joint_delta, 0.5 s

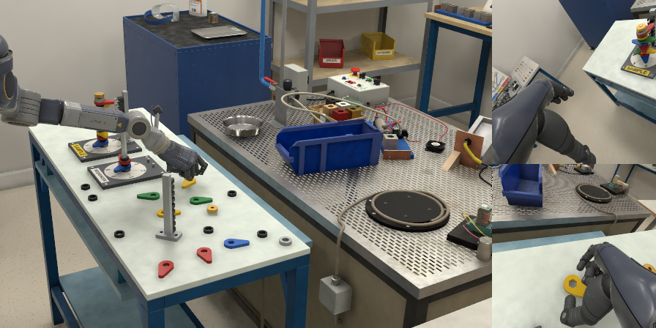R joints 3 60 95 64 -67 -31 40, 486 -620 25, 39 -9 -91, -22 -98 0, 28, tips 16 17 106, 16 77 108, 6 43 74, -10 40 66, -21 39 60. L joints 7 105 -81 89 -112 94 -100, 492 -50 342, 0 0 -100, -100 0 0, 96, tips 15 12 123, 21 -106 124, 4 -106 125, -13 -107 122, -28 -104 102. Torso joints 648. Base. Camera -1335 -691 886, 91 -5 -41, -5 -100 2

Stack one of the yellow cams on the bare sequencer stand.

R535473493440484531537499t500502500i500498500m500500499r500500499l500500500 L501500500500500500500500 B500500500
